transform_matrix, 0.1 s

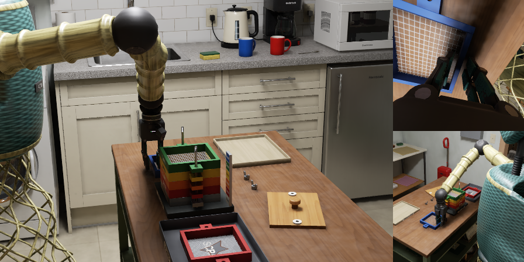R 531 106 29, -1 0 -100, -94 -33 1, 30. Base. Camera 900 -1758 771, -11 94 -32, 99 11 -2
matrix: 0.334 -0.942 -0.010 0.531 -0.943 -0.334 -0.002 0.106 -0.001 0.010 -1.000 0.029; gripper: 0.030
base: 0.000 0.000 0.000

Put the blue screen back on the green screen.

matrix: 0.334 -0.943 -0.008 0.531 -0.943 -0.334 -0.001 0.106 -0.001 0.008 -1.000 0.027
